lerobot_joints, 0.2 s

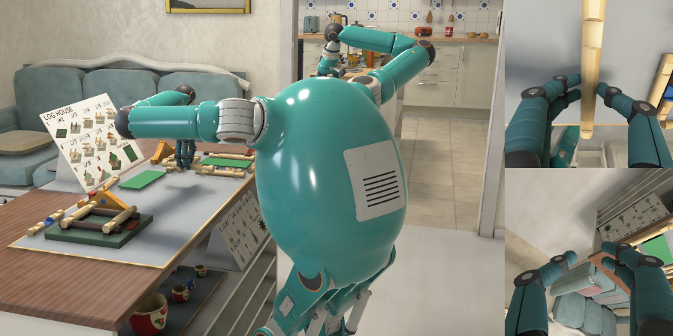R joints 117 111 -75 123 101 -92 -51, 405 -399 285, 27 -12 -95, 1 99 -12, 32, tips 0 -25 145, 12 24 147, -12 24 147. L joints 89 54 -60 102 -96 95 10, 497 138 96, 2 -1 -100, 56 -83 2, 17, tips 0 18 145, 12 -17 146, -12 -17 146. Torso joints 433. Base. Camera -1129 1068 669, 77 -57 -30, -60 -80 -1
{"right_j1.pos": 117.3, "right_j2.pos": 111.5, "right_j3.pos": -74.7, "right_j4.pos": 123.4, "right_j5.pos": 100.8, "right_j6.pos": -91.9, "right_j7.pos": -51.3, "right_grip.pos": 25, "right_thumb_x.pos": 0.0, "right_thumb_y.pos": -25.1, "right_thumb_z.pos": 145.4, "right_index_x.pos": 11.5, "right_index_y.pos": 24.1, "right_index_z.pos": 146.8, "right_middle_x.pos": -11.5, "right_middle_y.pos": 24.1, "right_middle_z.pos": 146.8, "left_j1.pos": 89.4, "left_j2.pos": 53.9, "left_j3.pos": -59.9, "left_j4.pos": 101.6, "left_j5.pos": -95.8, "left_j6.pos": 94.9, "left_j7.pos": 9.9, "left_grip.pos": 14, "left_thumb_x.pos": 0.0, "left_thumb_y.pos": 17.7, "left_thumb_z.pos": 145.1, "left_index_x.pos": 11.5, "left_index_y.pos": -16.6, "left_index_z.pos": 146.5, "left_middle_x.pos": -11.5, "left_middle_y.pos": -16.7, "left_middle_z.pos": 146.4, "t1.pos": 433.2, "forward.pos": 0.0, "left.pos": 0.0, "turn_left.pos": 0.0}

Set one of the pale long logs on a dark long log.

{"right_j1.pos": 117.4, "right_j2.pos": 111.4, "right_j3.pos": -74.7, "right_j4.pos": 123.5, "right_j5.pos": 100.8, "right_j6.pos": -92.0, "right_j7.pos": -51.2, "right_grip.pos": 25, "right_thumb_x.pos": 0.0, "right_thumb_y.pos": -25.0, "right_thumb_z.pos": 145.4, "right_index_x.pos": 11.5, "right_index_y.pos": 24.0, "right_index_z.pos": 146.9, "right_middle_x.pos": -11.5, "right_middle_y.pos": 24.0, "right_middle_z.pos": 146.9, "left_j1.pos": 86.7, "left_j2.pos": 62.9, "left_j3.pos": -57.1, "left_j4.pos": 108.4, "left_j5.pos": -92.5, "left_j6.pos": 95.3, "left_j7.pos": 8.3, "left_grip.pos": 2, "left_thumb_x.pos": 0.0, "left_thumb_y.pos": 6.6, "left_thumb_z.pos": 140.9, "left_index_x.pos": 11.5, "left_index_y.pos": -9.1, "left_index_z.pos": 144.1, "left_middle_x.pos": -11.5, "left_middle_y.pos": -9.3, "left_middle_z.pos": 144.0, "t1.pos": 433.2, "forward.pos": 0.1, "left.pos": -0.1, "turn_left.pos": 0.0}
